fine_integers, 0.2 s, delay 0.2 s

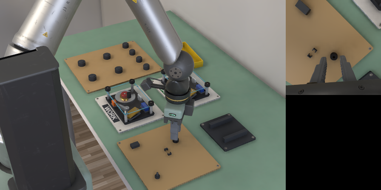R -5 -396 844, 0 0 -100, 73 -68 0, 27. Base. Camera -770 95 1657, 71 -36 -60, -46 -89 -2
-462,-39639,84428,-28806,-12474,-47,2679,0,0,0

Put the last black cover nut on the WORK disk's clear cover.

-346,-39742,83191,-28835,-12397,-35,2679,-5,-1,0
